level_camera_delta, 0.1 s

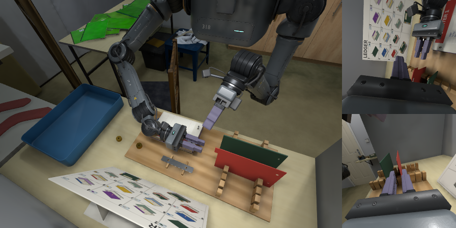R 67 577 316, 90 1 -43, -43 5 -90, 19. L 84 445 317, -54 65 -54, 30 74 60, 0. Base. Camera 704, -6 77 64, 100 7 0

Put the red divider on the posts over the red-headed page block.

R512503494495500502500 L500500500500500500501 B500500500
